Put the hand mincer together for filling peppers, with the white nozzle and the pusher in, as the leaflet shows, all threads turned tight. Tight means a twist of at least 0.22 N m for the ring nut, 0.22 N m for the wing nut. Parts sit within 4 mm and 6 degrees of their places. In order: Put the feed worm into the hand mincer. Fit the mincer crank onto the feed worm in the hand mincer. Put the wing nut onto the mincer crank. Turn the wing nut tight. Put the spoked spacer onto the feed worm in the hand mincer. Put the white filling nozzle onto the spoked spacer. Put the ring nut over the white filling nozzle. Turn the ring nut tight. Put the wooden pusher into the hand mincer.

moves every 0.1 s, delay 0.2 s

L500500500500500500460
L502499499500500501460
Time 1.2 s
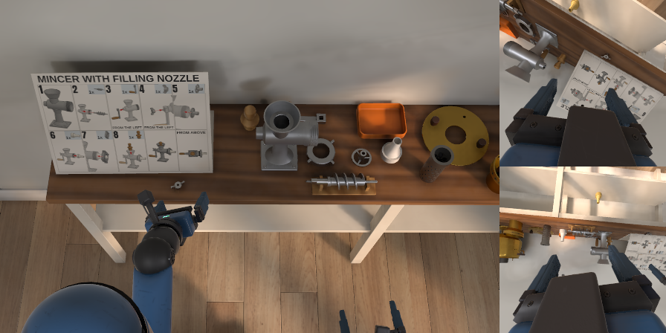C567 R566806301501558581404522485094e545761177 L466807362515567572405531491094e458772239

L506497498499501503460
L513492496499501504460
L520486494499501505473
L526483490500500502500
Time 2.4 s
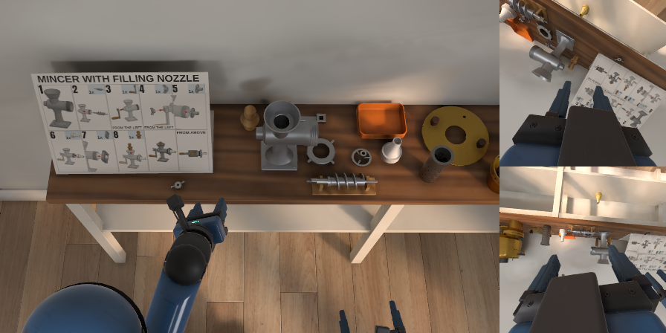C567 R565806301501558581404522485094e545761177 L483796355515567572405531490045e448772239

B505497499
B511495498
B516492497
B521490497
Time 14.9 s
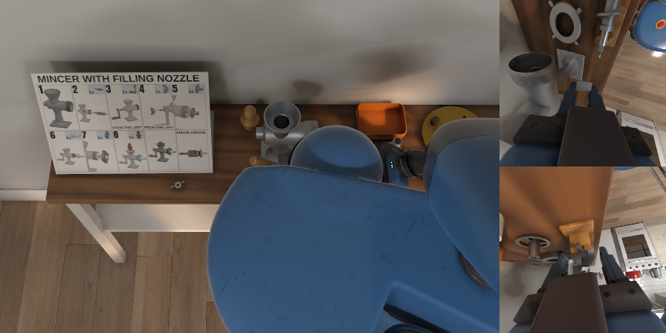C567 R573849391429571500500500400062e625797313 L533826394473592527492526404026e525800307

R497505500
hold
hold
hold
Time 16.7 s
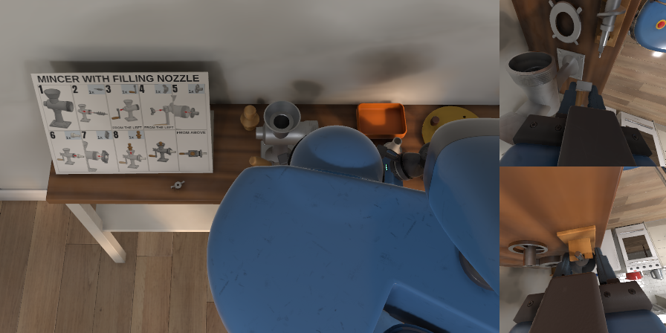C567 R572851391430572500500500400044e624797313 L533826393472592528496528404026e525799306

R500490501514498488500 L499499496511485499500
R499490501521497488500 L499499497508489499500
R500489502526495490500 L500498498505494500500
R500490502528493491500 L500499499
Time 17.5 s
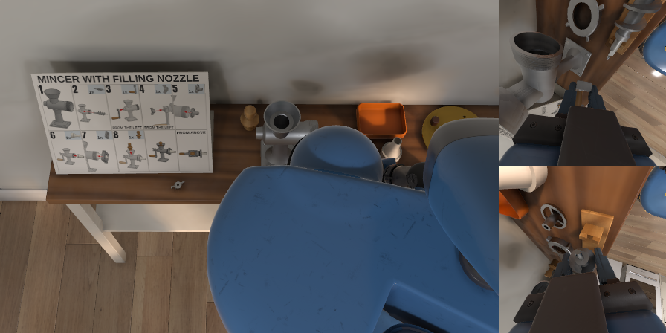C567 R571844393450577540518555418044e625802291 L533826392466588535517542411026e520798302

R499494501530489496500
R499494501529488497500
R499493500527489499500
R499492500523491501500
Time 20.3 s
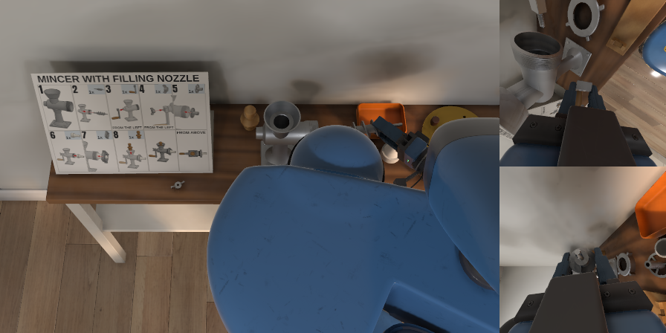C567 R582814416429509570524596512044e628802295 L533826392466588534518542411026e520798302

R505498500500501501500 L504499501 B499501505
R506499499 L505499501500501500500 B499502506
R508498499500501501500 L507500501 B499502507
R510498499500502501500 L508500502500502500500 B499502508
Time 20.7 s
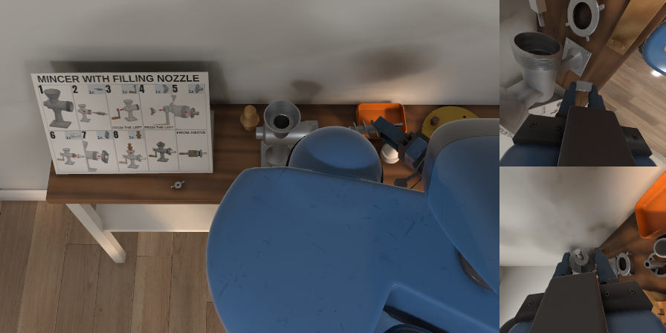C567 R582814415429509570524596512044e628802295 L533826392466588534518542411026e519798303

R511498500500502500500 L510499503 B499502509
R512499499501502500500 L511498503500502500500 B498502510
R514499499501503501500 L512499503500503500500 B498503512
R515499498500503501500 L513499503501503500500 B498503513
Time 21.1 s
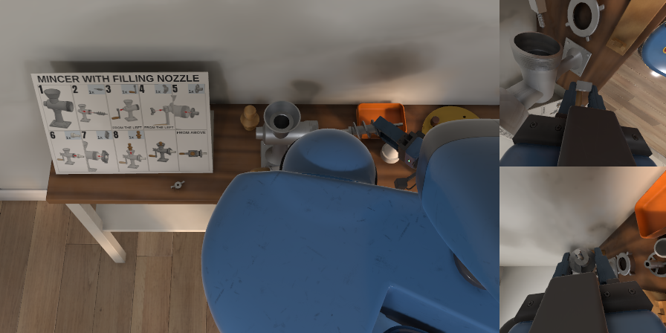C567 R582814416429509570524596512044e627802295 L533826392466588534518542411026e517799304

R516498499500503501500 L514499503501503500500 B498503514
R518499499500503501500 L515500503500503500500 B497504515
R519499499500503501500 L517499504500503501500 B497504516
R520499499500503500500 L518499505500503501500 B497504517
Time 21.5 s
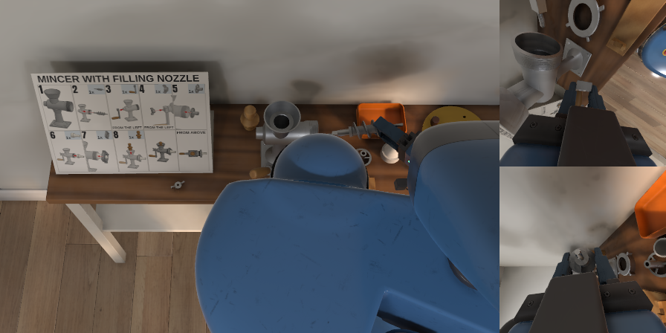C567 R582814415429509570524596512044e626802295 L533826392466588535518542411026e515800306

R521498498501504500500 L518499504500504500500 B498504518
R522498498501504501500 L519499505500504500500 B497505519
R523499498500504501500 L520499505500504500500 B497505520
R524499499500504501500 L521499505500504500500 B497505520
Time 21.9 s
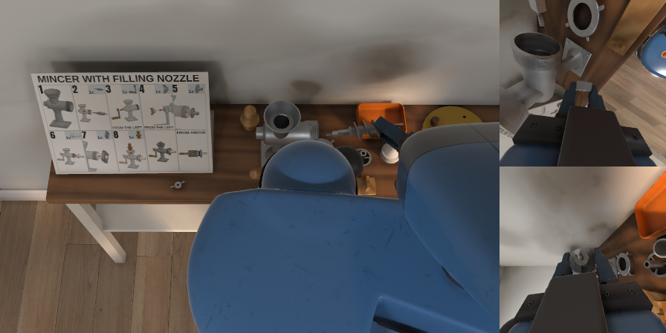C567 R582814415429508570524596513044e624803295 L533826392466587535518542411026e512801308

R524498498500505500500 L521499505500504500500 B497505521
R526498498500505500500 L522499506500505500500 B496505522
R526499498500504501500 L523499506500505500500 B496505523
R526498498501504501500 L524499506500504500500 B496506523
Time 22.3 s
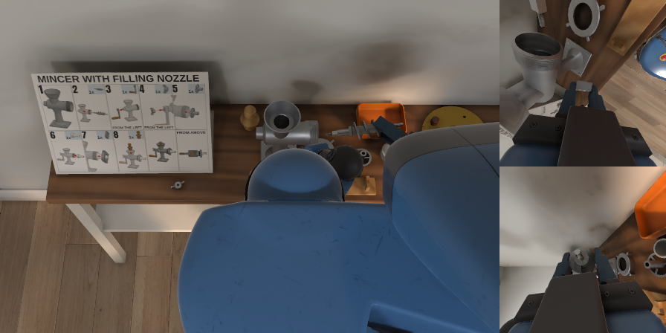C567 R582814416429509570524596512044e621803294 L533826392466588535517542411026e510802310

R527498498501505501500 L524500505500505500500 B496506523
R528499498500505501500 L524499506500505500500 B496506524
R528499498500505500500 L524499506500505500500 B496505524
R528499499500505500500 L525499506500505500500 B496506524
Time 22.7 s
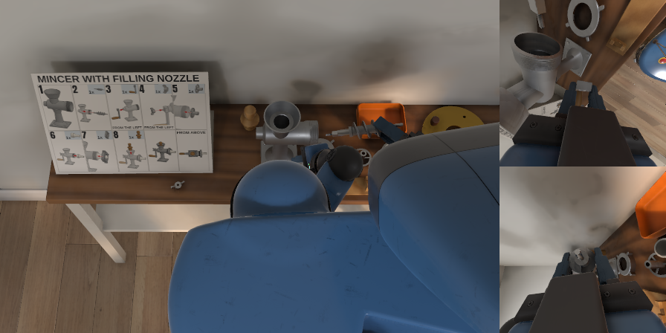C567 R582814415429509570524596512044e618803295 L533826392466588534518542411026e509803311

R529499498500505501500 L525499506500505500500 B496506525
R529499498500505501500 L525499506500505500500 B496506525
R528499498500505501500 L524499506500505500500 B496506524
R528498498501505501500 L525499506500505500500 B496506524
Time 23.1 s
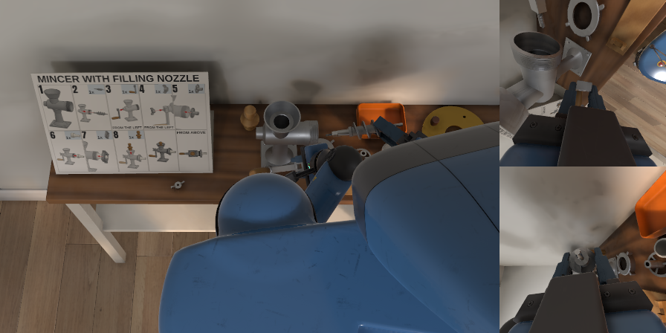C567 R582814415429509570524596512044e614803295 L533826392466588534518542411026e508803312

R528498498501505500500 L525499506500505500500 B496506525
R528499498500505500500 L525499506500505500500 B496505524
R528499498500505501500 L524499506500505500500 B496505524
R528499498500505501500 L524499506501505500500 B496506524
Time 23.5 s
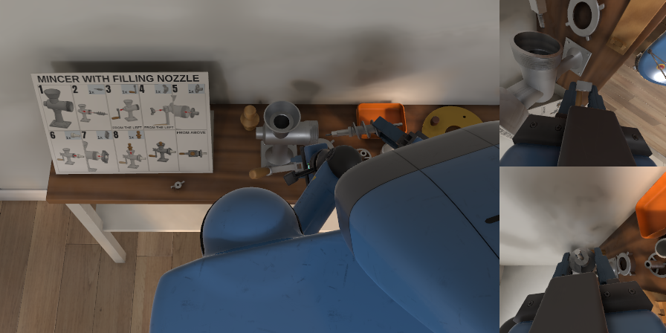C567 R582814415429509570524596512044e609803296 L533826392466588534518542411026e508802312

R527498499500505501500 L523499506501504500500 B497506523
R525498499500505500500 L522499505500504500500 B497505522
R525499499501505500500 L522499506500505500500 B496505522
R525499498501504501500 L522499505500505500500 B496505522
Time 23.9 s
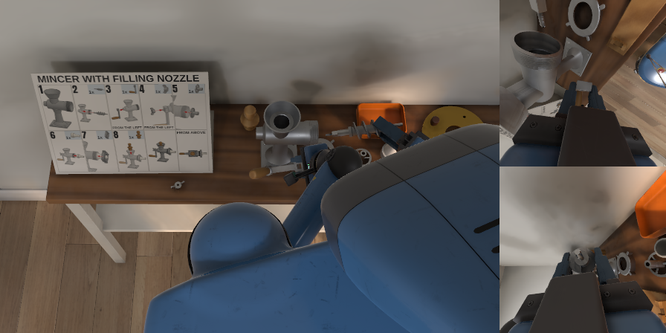C567 R582814416429509570524596512044e605803297 L533826392466588534518542411026e508802311

R524498498500504501500 L522499505500504500500 B497505521
R523498498500504501500 L521499505500504501500 B497505520
R523499499500504501500 L519499505500504501500 B497505519
R521499499500504500500 L518499504500504500500 B497505518
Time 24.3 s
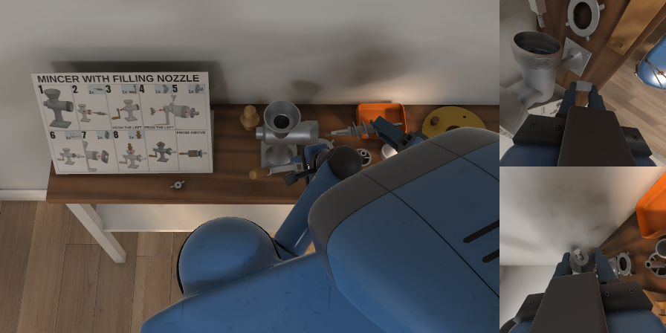C567 R581814416429508570524596513044e601803298 L533826392466588534518542411026e508800311

R520499499500504500500 L518499504500503500500 B497504518
R519499498500503501500 L517499504500503500500 B497504517
R518499498500503501500 L515499504500503500500 B498504515
R517498499501503501500 L514499504500503500500 B498503514
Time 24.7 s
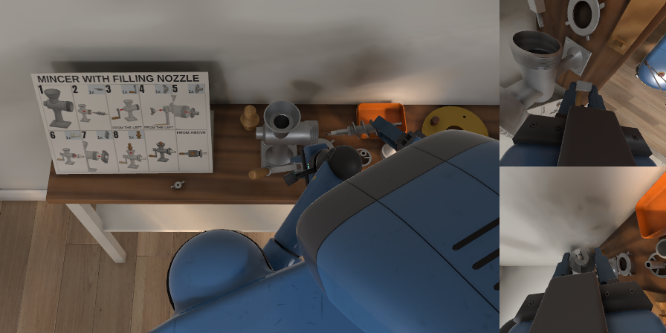C567 R581814416429509569524596512044e597803299 L533826392466588534518542411026e508799310

R515498500501503501500 L513499503501503500500 B498503513
R514499500500503500500 L513499503 B498503512
R512499499500502500500 L511499503500502500500 B498503511
R511499498500502501500 L509499502500502500500 B498502510
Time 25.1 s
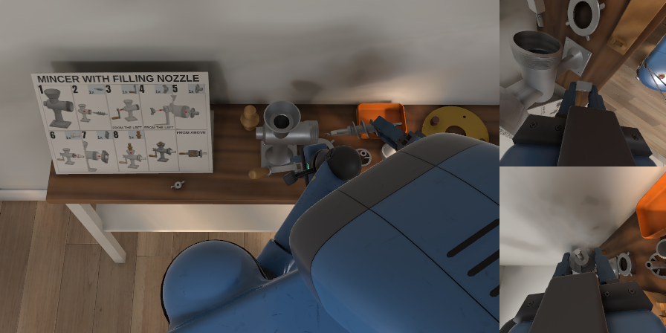C567 R581814416429509570524596512044e595803300 L533826392466588534518542411026e508798310

R510498499 L508499501500502501500 B499502509
R508498499500501500500 L508498501500502501500 B499502507
R507499500500501500500 L506499502 B499502506
R505499500 L504499501 B499501505
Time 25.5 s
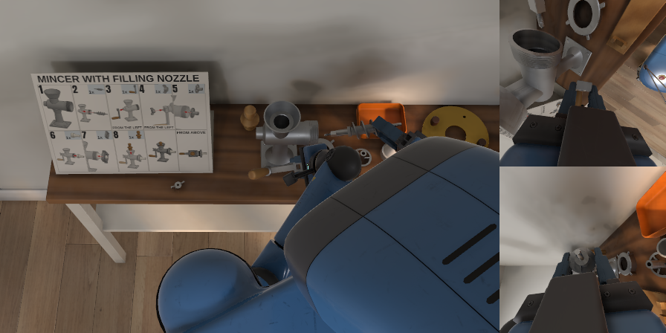C567 R581814416429509569524596512044e593803301 L532826392466588534518542411026e508797309

R503498499501501501500 L503499500 B499500504
R502499499 L502499500500501500500
R502499499
hold
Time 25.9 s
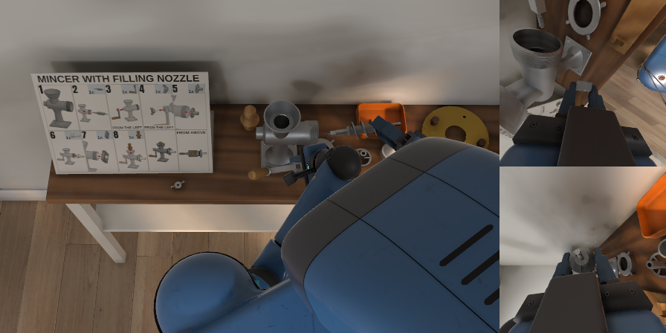C567 R581814416429508570524596513044e593803301 L532826392466588534518542411026e508797309

hold
L499499500500501500500
R498500499 L494500500498506498500
R496500499501500502500 L486503500495512494500
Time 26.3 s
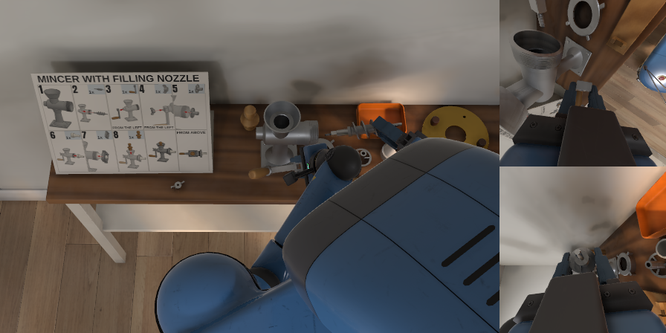C567 R581814416429508570524596513044e593803301 L532826392467588534518542411026e508797309

R492501499501501504500 L474505501491523489500
R489502499501501505500 L463506503489533484500
R487504499501501505500 L458505508491536480500
R487504499501501506500 L457502513493533478500
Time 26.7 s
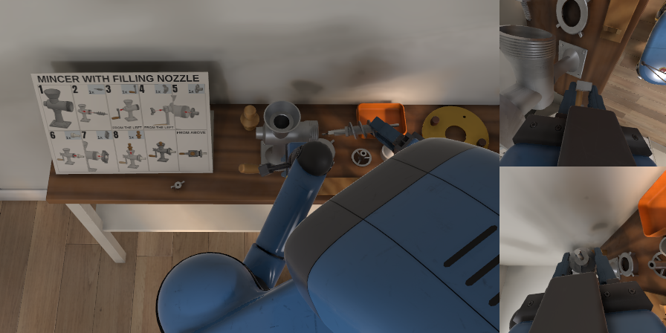C567 R578815416429505570520597514044e592803300 L522829393493595530492529405026e498800305

R488504500501501506500 L459499521495524475500
R490504500500501505500 L461495528496513473500
R493502499500501504500 L464489532493497472500
R495501499500501503500 L469486532489484474500
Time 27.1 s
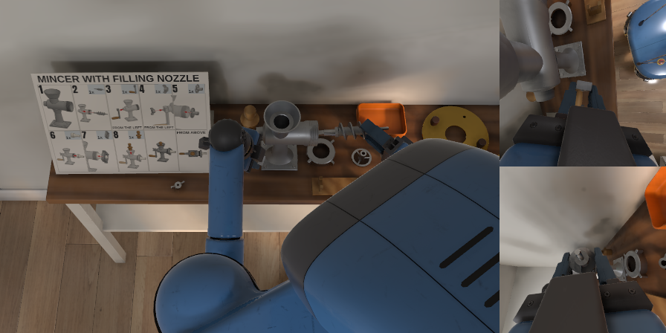C567 R573817416430499572513598514044e592802298 L504829402539590516469530410026e487797315

L478487525489482481500
R499498499 L488491515492487488500
L495494507496493495500
hold
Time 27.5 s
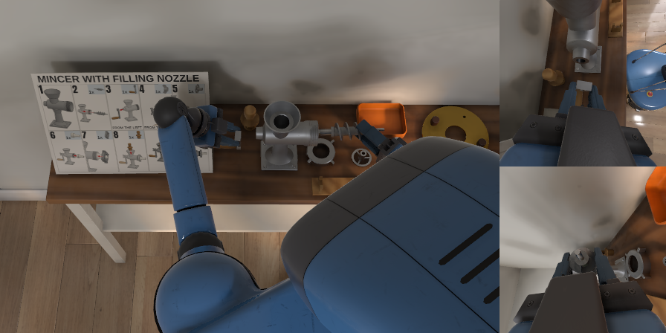C567 R571818416431498572511598514044e592802297 L494824413562577515498521402026e478790327

hold
hold
L500500499500500499500
hold
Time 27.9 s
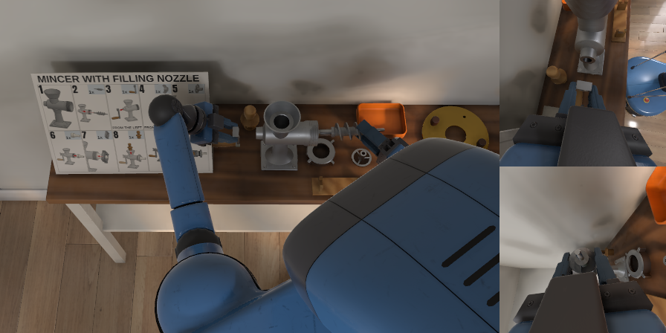C567 R572818415431498572511598514044e592802297 L493824413562577516500520402026e477790328

hold
hold
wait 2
L500498499
hold
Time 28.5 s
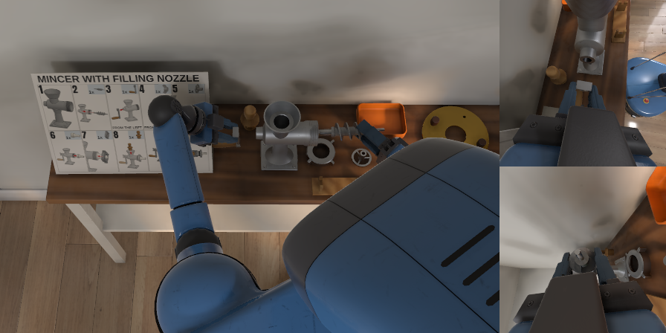C567 R572818416431498572511598514044e592802297 L493824413563576515500520402026e477790328

hold
hold
R497500499501500502500
R492502499501500504500
R485504499501500506500
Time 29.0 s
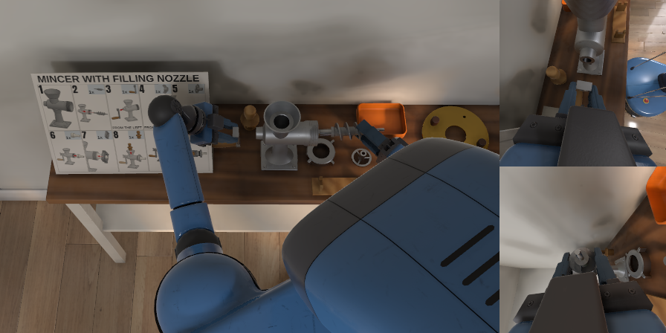C567 R571818415431497572510598514044e592802297 L494824413563576515500520402026e477790327

R479505499501500507500
R475505498501500506500
R475504498500500505500
R477502498500499503500
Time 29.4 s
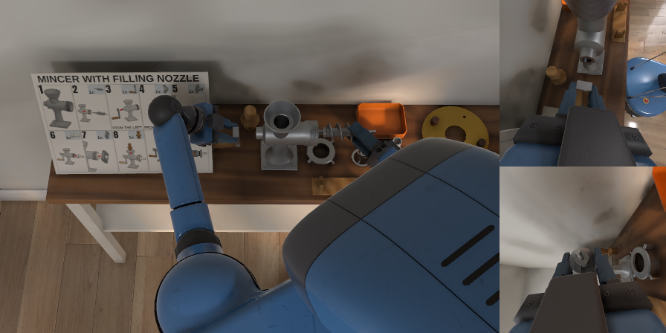C567 R564820415432490572502599515044e594802297 L494824413563576515500520402026e477790327

R480500499
R485499500
R489498500
R492498500
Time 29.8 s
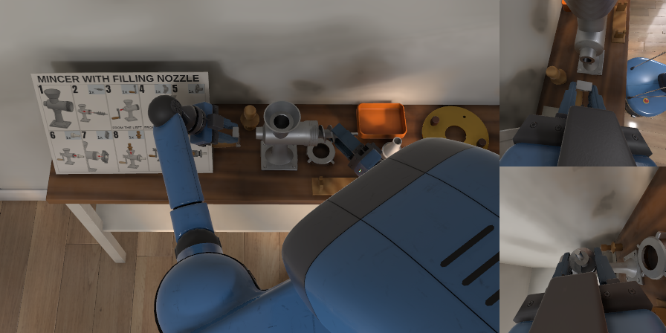C567 R554822415432488572499599515044e595802297 L493824413563576515500520402026e477790328

R493498499
R493498499
R493498499
R495498499
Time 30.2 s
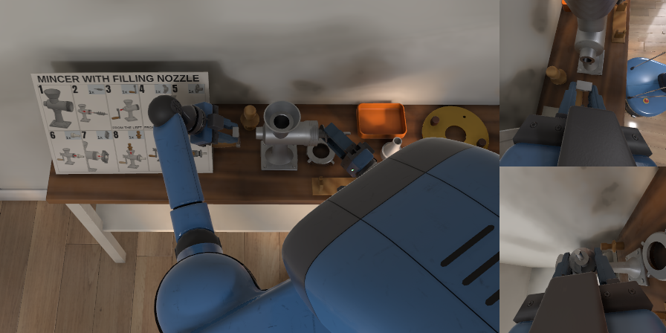C567 R551822415432489572499599515044e595802297 L493824413563576515500520402026e477790328

R497498499
hold
hold
hold
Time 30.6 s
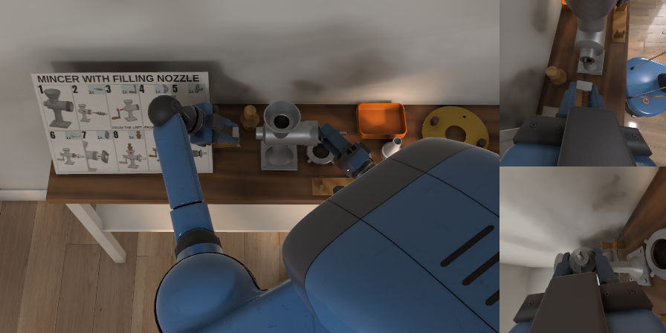C567 R548821415431489572499599515044e595802297 L493824413563576515500520402026e477790328

R500499499500500500524
hold
hold
hold
hold
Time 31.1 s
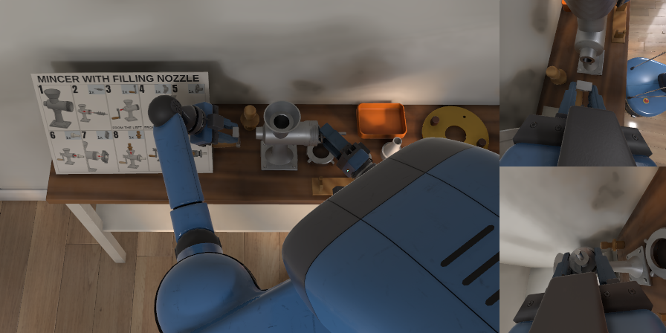C567 R548821415431489572500599515044e595802297 L493824413563576515500520402026e477790328

hold
hold
hold
R502501500
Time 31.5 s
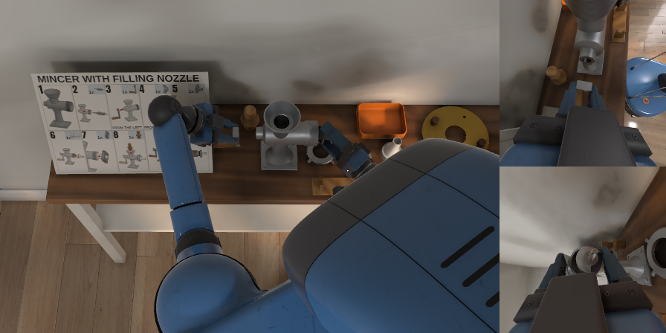C567 R548821415431489572499599515068e595802297 L493824413563576515500520402026e477790327

R504501500
R509502500
R516502500
R520501500496500500500
R521501501489499500500
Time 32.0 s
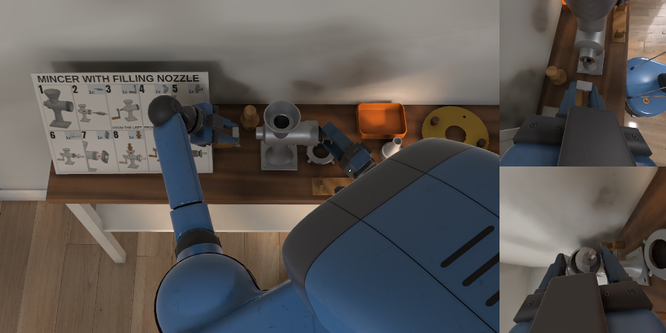C567 R551822415431489572499599515068e595802297 L493824413563576515500520402026e477790327

R518501502481498500500
R513501502475498500500
R509501502475499500500
R507501502481499500500
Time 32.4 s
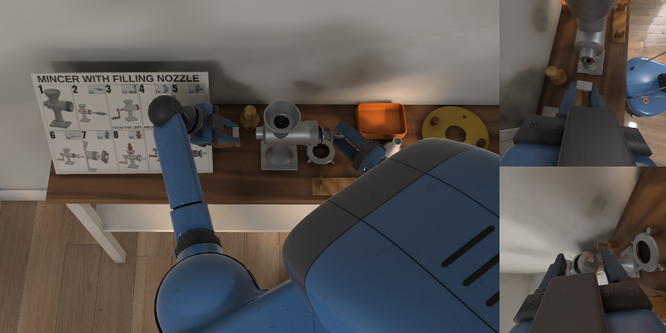C567 R560823416430504571500600494068e594802296 L494824413563576515500520402026e477790327

R504500501488500500500
hold
hold
hold
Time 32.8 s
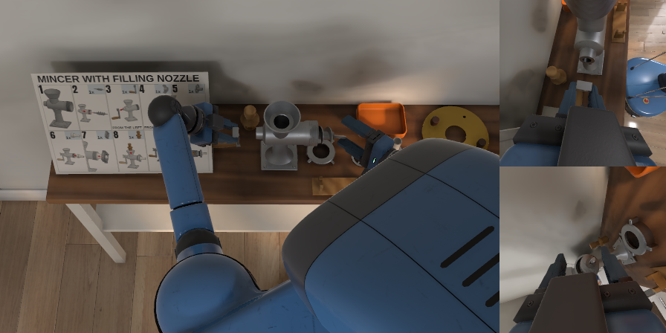C567 R562823416429521568500595470068e594802298 L493824413563576515500520402026e477790328

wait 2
R501500500500500500460
R501500500500500500460
R500500500500500500460
R500499500500499500460
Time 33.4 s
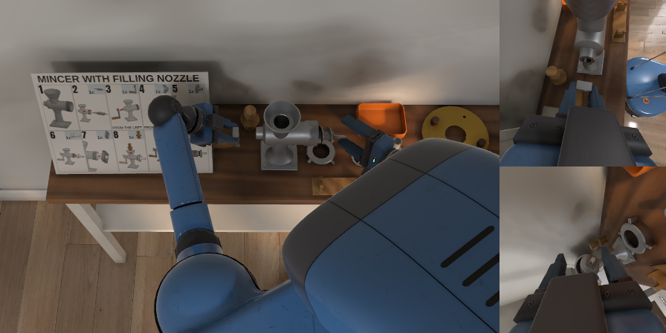C567 R562823416429521568500595470067e594802298 L493824413563576515500520402026e477790328

R500499500500499500460
R500499500500500500469
R500500499
hold
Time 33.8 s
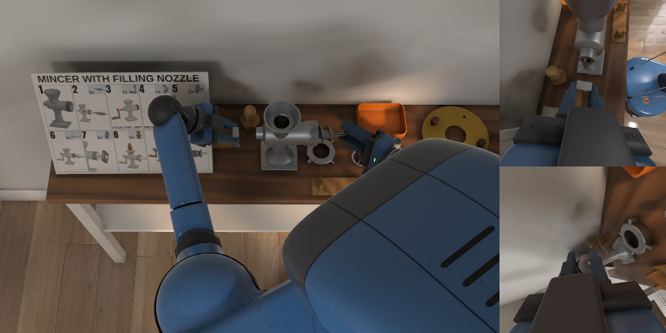C567 R562823416429521567500595470028e594803298 L493824413563576515500520402026e477790327

hold
hold
hold
R499499499500501500500
R499499498
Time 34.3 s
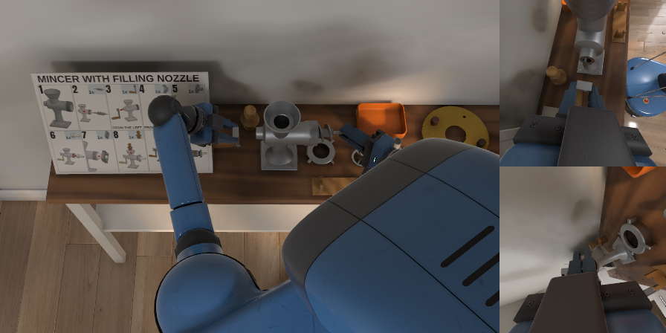C567 R562823416429521567500595470008e594802298 L493824413563576515500520402026e477790328

R499498498499502499500
R498498497499502499500
R497499498499502499500
R495499498
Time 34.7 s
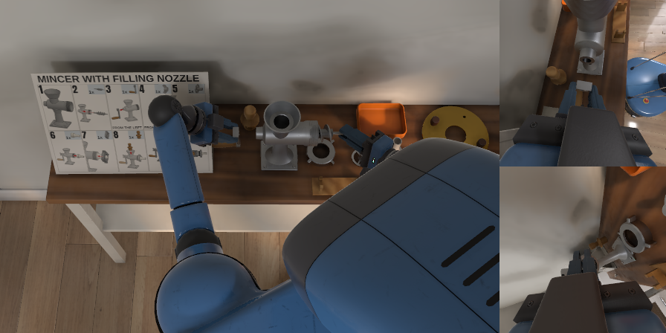C567 R562823416432523569501595469007e594802296 L494824413563576515500520402026e477790328

R493500499
R493500500
R495500500
hold
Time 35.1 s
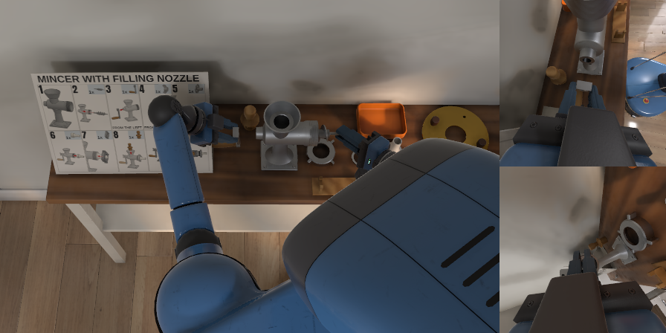C567 R559823415432524570500595468007e594802295 L494824413563576515500520402026e477790328

hold
hold
R497499499501500500500
R493499499503500500500
R489499500505500500500
